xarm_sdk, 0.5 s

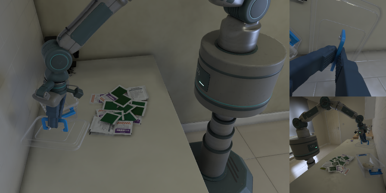R 766 218 920, 24 6 -97, 30 95 13, 5. Camera 567 872 1514, -13 -77 -62, -99 17 0
arm.set_servo_cartesian([765.6, 217.8, 919.7, 172.2, 11.8, 161.0])
arm.set_gripper_position(44)

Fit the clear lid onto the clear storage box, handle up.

arm.set_servo_cartesian([765.7, 128.8, 942.8, 172.3, 11.8, 139.9])
arm.set_gripper_position(2)
